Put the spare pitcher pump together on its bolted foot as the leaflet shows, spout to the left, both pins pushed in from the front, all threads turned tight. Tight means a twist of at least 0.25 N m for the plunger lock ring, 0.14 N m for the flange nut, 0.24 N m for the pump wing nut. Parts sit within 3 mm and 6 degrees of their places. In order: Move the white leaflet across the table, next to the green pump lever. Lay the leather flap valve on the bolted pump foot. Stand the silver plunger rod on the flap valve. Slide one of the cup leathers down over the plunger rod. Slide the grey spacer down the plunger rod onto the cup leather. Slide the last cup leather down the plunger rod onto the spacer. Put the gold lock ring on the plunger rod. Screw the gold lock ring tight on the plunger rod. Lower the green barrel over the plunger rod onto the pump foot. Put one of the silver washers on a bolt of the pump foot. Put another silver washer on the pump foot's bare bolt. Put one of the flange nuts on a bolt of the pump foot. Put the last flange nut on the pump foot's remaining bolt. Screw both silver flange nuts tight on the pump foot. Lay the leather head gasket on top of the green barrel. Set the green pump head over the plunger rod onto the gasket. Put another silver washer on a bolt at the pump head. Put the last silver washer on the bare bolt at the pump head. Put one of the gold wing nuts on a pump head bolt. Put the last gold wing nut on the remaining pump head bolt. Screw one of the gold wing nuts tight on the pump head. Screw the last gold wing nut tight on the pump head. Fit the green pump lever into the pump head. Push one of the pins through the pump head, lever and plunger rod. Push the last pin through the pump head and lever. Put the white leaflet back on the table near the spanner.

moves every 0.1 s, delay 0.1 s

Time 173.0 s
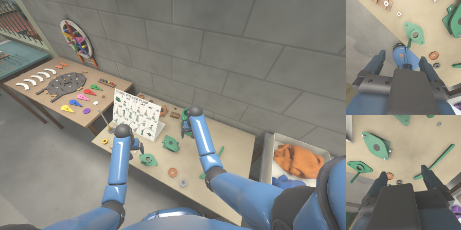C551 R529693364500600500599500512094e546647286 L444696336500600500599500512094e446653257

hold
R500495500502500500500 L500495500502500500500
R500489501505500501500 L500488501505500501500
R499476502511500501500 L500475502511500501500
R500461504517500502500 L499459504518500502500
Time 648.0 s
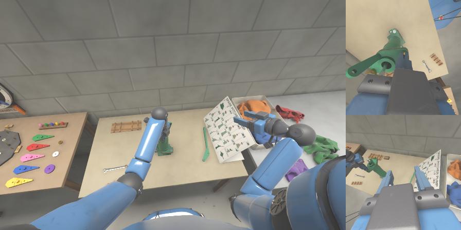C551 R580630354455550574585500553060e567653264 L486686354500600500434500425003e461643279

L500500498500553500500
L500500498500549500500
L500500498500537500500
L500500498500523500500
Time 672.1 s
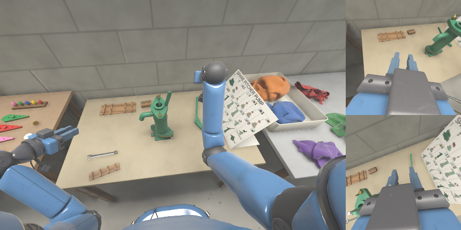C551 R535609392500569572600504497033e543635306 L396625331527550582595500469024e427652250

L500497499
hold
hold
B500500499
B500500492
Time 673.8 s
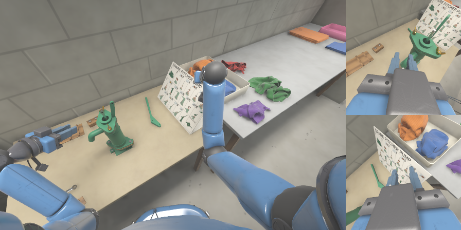C551 R535609392500569572600504497033e544635305 L396623331527550582595500469024e426652252

B500500480
hold
hold
hold
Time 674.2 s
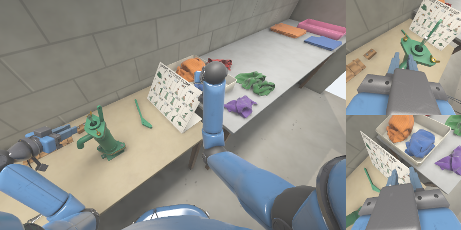C551 R535609392499569572600504497033e543635306 L396623331527550582595500469024e425652251

hold
hold
L502496507498498498500
L504491516496495495500
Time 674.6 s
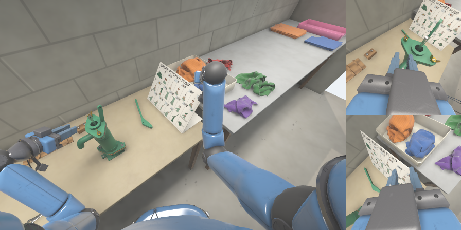C551 R535609392500569572600504497033e543635306 L396623331527550582595500469024e426652251

L509484529494490492500
L514479540492486490500
L519479547491485489500
L523482549491484489500
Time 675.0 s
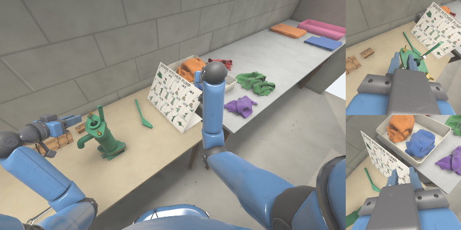C551 R535609392500569572600504497033e543635306 L401616346520556581598484487024e421647266

L528491549491484491500
L531501547490485494504
L532512544488486498500
L532523540486486501507
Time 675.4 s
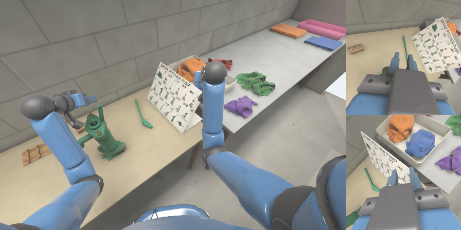C551 R535609392500569572600504497033e543635306 L412613365510564576596472510024e425641280

L530534534485488504500
L527542529484490506500
L524547527487492508500
L521548526491493508500
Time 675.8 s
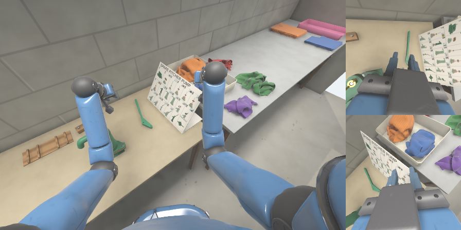C551 R535609392500569572600504497033e543635306 L425627382494580560592482534031e437637291

L520550525495495507500
L519551524499497507503
L518553522502499506500
L518554520504500505500
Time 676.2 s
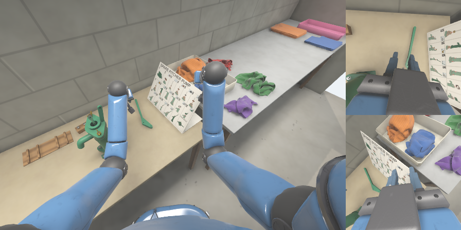C551 R535609392500569572600504497033e543635306 L435652395479583552590496543031e448637292

L518553517505502505500
L518551513505503504500
L514545508503503503500
L510536505502503502500
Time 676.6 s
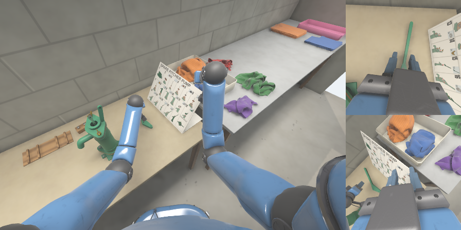C551 R535609392500569572600504497033e543635306 L443674402475578557591500541034e451638290

L505525503
L502516501501501500500
L500507500
hold
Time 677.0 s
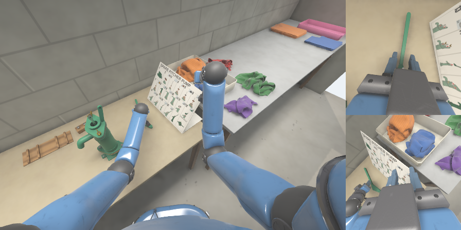C551 R535609392500569572600504497033e543635306 L445684404475577559592500539034e452638289

hold
L500500500
hold
hold
L499507503
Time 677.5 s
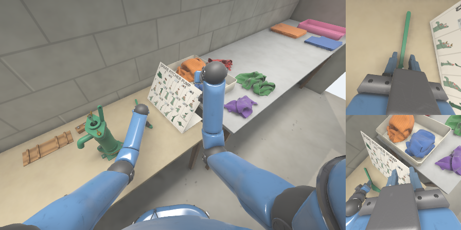C551 R535609392500569572600504497033e543635306 L445684404475577559592500539034e452638289

L497514505
L496517506
L497518506
L498514505
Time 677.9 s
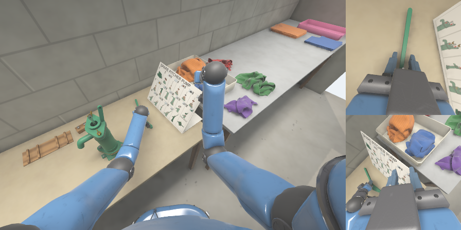C551 R535609392500569572600504497033e543635306 L444691407475577559592500539034e452636293

L499510503
hold
hold
hold
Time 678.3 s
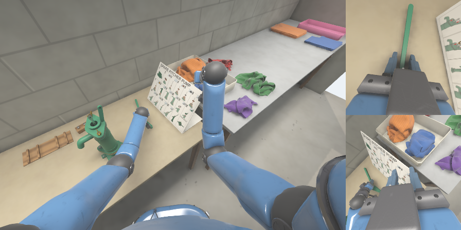C551 R535609392500569572600504497033e543635306 L444694408475577559592500539034e452634294

L500500500
L500500500500500500466
hold
hold
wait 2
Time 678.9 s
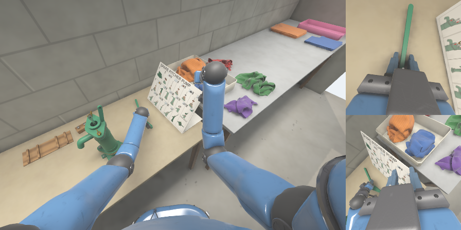C551 R535609392500569572600504497033e543635306 L444694407475577559592500539014e452634294

hold
hold
hold
R493497497501498503500 L500496500
R483494494502495507500 L500492500
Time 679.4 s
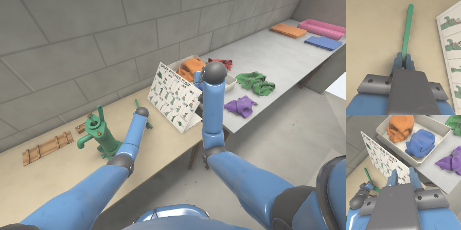C551 R534608391497569573600506498033e543635306 L444694407475577559592500539012e452635294

R469490489503490513500 L500482500
R457485483504486518500 L500472500501500499500
R450482479505483521500 L503462498501499495500
R447481477505482522500 L505455495501498490500
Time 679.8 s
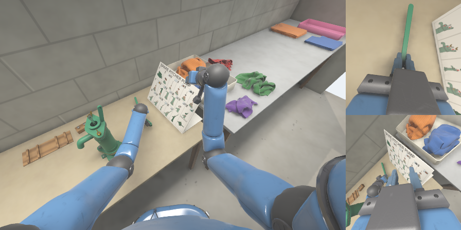C551 R519604386472562573596526514033e543636304 L444686407477578558592498539012e451635293

R447480476505481523500 L510448490501498485500
R448478475504481523500 L515444484501500481500
R449477475503481523500 L519442480502503479500
R449476475504480523500 L519443476502506480500
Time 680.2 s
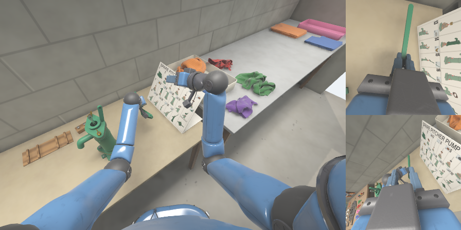C551 R496595376435542563574553541033e543639300 L449663401497581558589475539012e449637291

R451476472504479522500 L518444473502508481500
R454476470503478521500 L517444471504509481500
R459476471503479520500 L514444470505510481500
R464476473502482520500 L509444469505511480500
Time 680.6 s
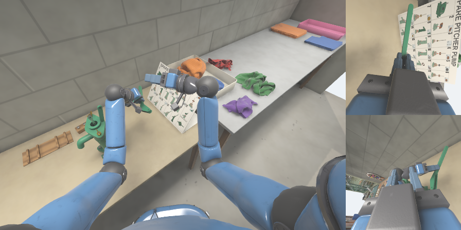C551 R475584364409513539537570562033e541641296 L457639389528575560582449527012e445639288

R468479479500486516500 L502442468507511478500
R472484488500490511500 L497442467508510477500
R479490495500495507500 L492444466509511478500
R487496498 L488445466511513478500
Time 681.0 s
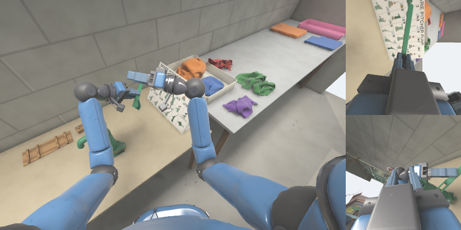C551 R461576356403493522510574566033e537641295 L458614375560555559563423508012e436639287

R494499499 L484448468514515478500
L481452471517515479500
L482460476518516480500
L484469481520518482500
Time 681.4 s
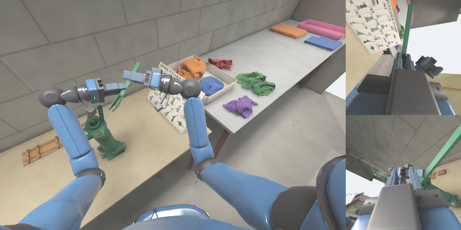C551 R459576356403492521508574566033e536641295 L450593361585520550535409477012e425639283

L486475486521517484500
L488479488520515485500
L490483491517511487500
R501499499 L491487494514508489500
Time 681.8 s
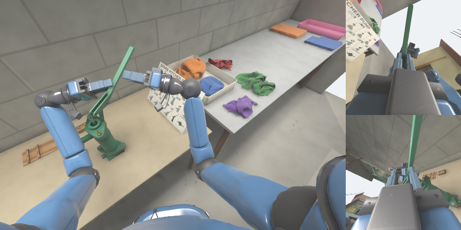C551 R459576356403492521509574566033e536641295 L445583355595487527504417444012e421638283

L493491496510505492500
L496494497506503495500
hold
hold
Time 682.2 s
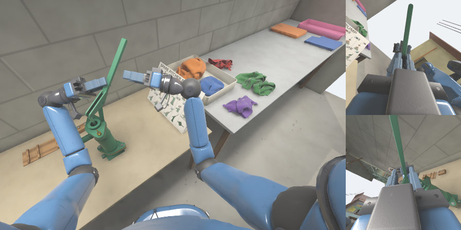C551 R459576356403492521509574566033e536641295 L442580354595475517492425434012e420637284

L500498499500500499500
hold
hold
L501499500501500499500
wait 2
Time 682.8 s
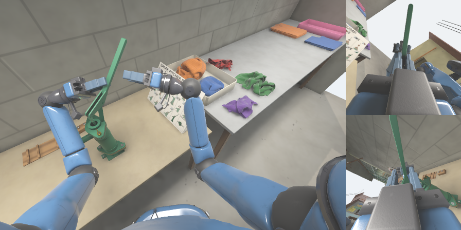C551 R459576356403492521509574566033e536641295 L442580354595474517492426434012e420637284

L500498499500500499500
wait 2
R501499498
hold
L501498499
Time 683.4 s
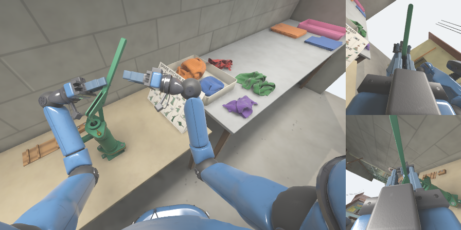C551 R459576356403492521509574566033e536641295 L442580354595474517492426434012e420637284

hold
hold
R493499501
R485499503500499501500
R480498504
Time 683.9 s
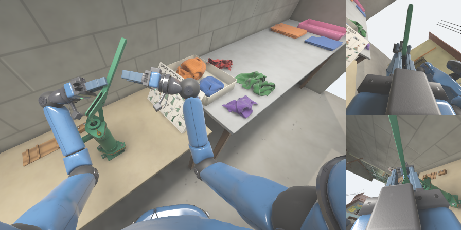C551 R456576357403492521508575566033e534640295 L442580354595474517492426434012e420637284

R479497505
R481498504
R484498503500500501500
R488498502
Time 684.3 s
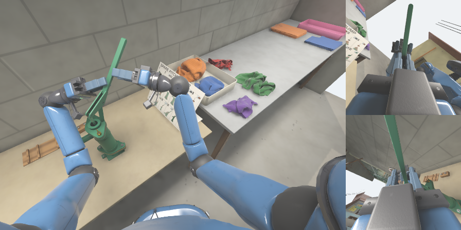C551 R448575359403491520507575566033e531638297 L442580354595474517492426434012e420637284

R490499501
R495499500
hold
hold
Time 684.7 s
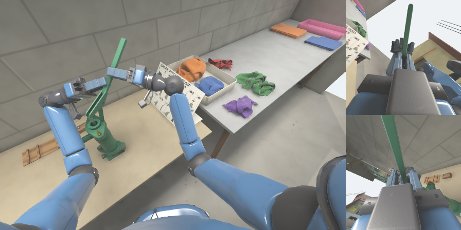C551 R445575359403490520507575566033e528637297 L442580354595474517492426434012e420637284

R500499499500500500467
hold
hold
hold
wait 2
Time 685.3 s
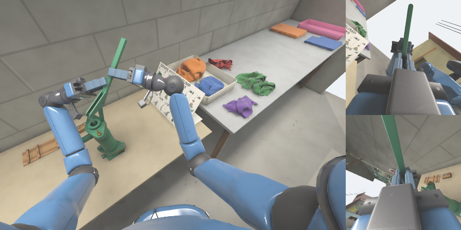C551 R444575359403491520507575566013e528637297 L442580354595474517492426434012e420637284

hold
hold
L500499499500500500515
hold
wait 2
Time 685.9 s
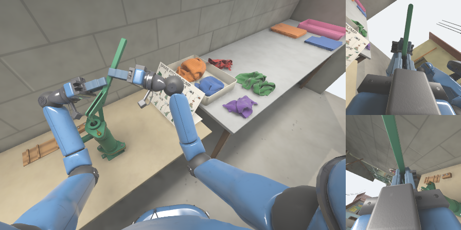C551 R444575359403490520507575566013e528637297 L442580354595474518492425434013e420637284

hold
R501497499
L497501499
L491502497
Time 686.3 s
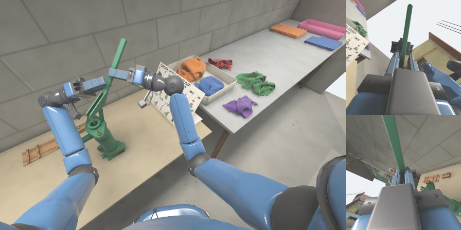C551 R444575359403491520507575566013e528637297 L441580354595474518492425434027e420637284

L485504496
L480505496
L481505496
L486503496
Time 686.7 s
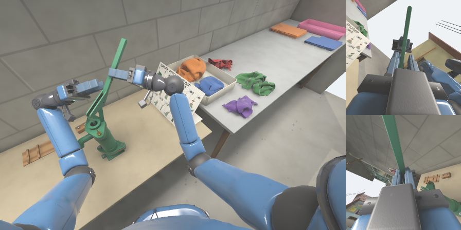C551 R445575359403491520507575566013e528637297 L434582352595474518492425434027e417636283

L492501497
hold
hold
L501500500
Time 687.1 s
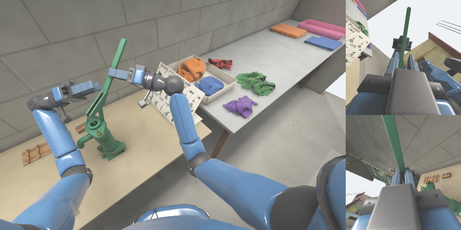C551 R444575359403491520507575566013e528637297 L431583352595474518492425434027e415636283

hold
L497501499
L491504497501499501500
L482511495502495506500
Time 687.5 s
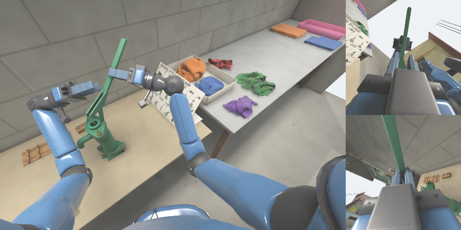C551 R444575359403491520507575566013e528637297 L430584351595474518492426434027e415636283

L474520494503489513500
R498499499501502499500 L469527492504484517500
R496499498501504498500 L466530491505481519500
R493499497503508496500 L464531490506481521500
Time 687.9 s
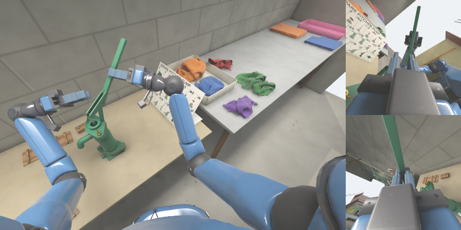C551 R444575359403493523511574567013e527637297 L416595348592495539526432431027e410638275

R490500497505514492500 L462532490505480521500
R488500497506518490500 L460532488505480520500
R488499497506520488500 L459531486505481521500
R489498497506520487500 L458531485504483523500
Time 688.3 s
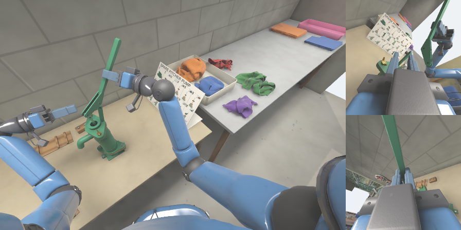C551 R439576359410503544535565567013e523637293 L400608344577516562560449439027e408641267

R490496497507520487500 L457531483502484524500
R491495497506518488500 L457530481501484523500
R493494496504514490500 L459528481500486523500
R495495496503510494500 L464524482498489521500
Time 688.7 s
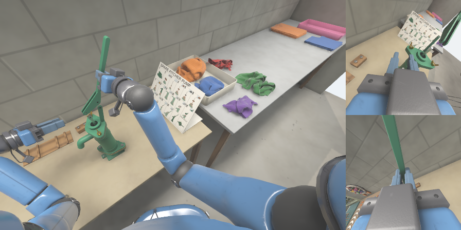C551 R435575358428514568564550558013e511634289 L381622336549537579587477456027e410645258

R498500497502506497500 L470518484497491517500
R500503498 L479513487498494512500
R501502499500501500500 L487508492499496508500
L493504496499498505500
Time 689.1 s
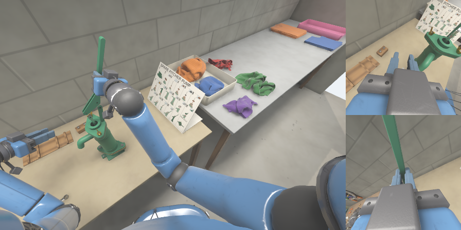C551 R434576357435516574572545554013e507633286 L368630329529549582595499468027e411647253

R500498499 L498501498
L500499499
hold
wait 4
L501499499
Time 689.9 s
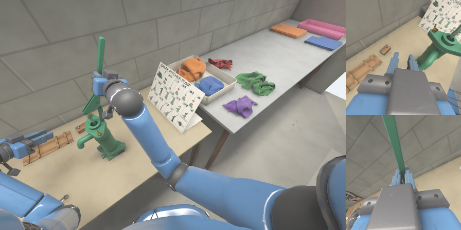C551 R434576357435516574572545553013e507633286 L367631329528550582595500468027e411646253

L502499499
hold
hold
hold
L499501502499497496500
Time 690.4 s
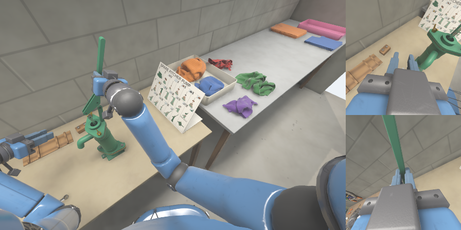C551 R434576357435516574572545553013e507633286 L368631329528550582595500468027e411647253

L499503504499494492500
L498506507498490486500
L496508510497486480500
L495509512496483477500
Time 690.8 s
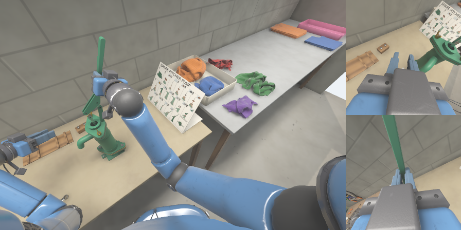C551 R434576357435516574572545553013e507633286 L367633332526547584596483480027e412647253

L495511512496482475500
L496512512496482474500
L496512513496483474500
L495511513496483475500
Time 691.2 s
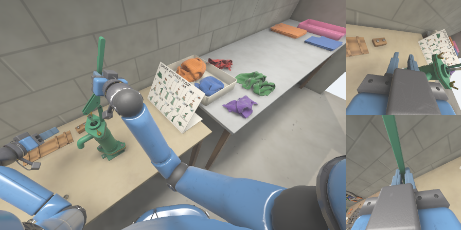C551 R434576357435516574572545553013e507633286 L365638337521544587584446507027e415648252

L494512512496483475500
L495513513496482474500
L495513513496482474500
L495513514497483475500
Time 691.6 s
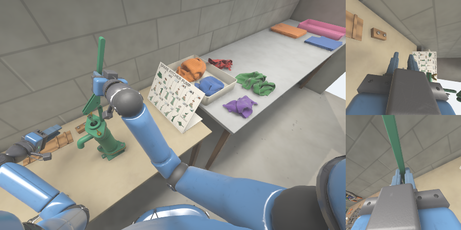C551 R434576357435516574572545553013e507633286 L362644344514542589551420530027e417649253

L494513514497483475500
L493514514497482474500
L493515516497482474500
L493517517497482475500
